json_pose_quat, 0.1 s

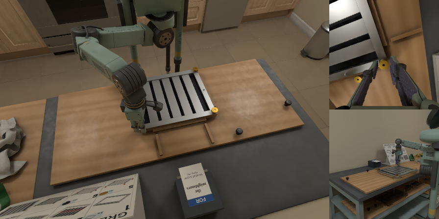R 679 -179 949, 0 0 -100, 95 -33 0, 31. Base. Camera 1026 -164 1556, -54 12 -84, 24 97 -1
{"arm": {"position": [0.679, -0.179, 0.949], "rotation": [0.000, -0.814, -0.581, 0.001], "gripper": 0.031}, "base": [0.000, 0.000, 0.000]}

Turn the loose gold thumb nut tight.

{"arm": {"position": [0.679, -0.179, 0.950], "rotation": [0.000, -0.653, -0.758, 0.001]}}
